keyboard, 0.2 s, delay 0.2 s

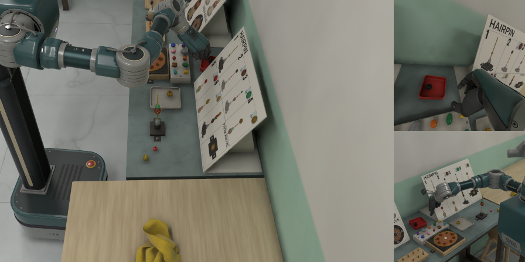R 87 970 1235, 11 97 20, 88 0 -47, 21, tips 15 22 124, 16 72 125, 6 43 74, -10 39 65, -21 39 60. Base. Camera 1069, 6 75 66, 100 -8 0

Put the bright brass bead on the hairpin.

> a27 f9 s33 i1 e3 l1 ring 0 1 1
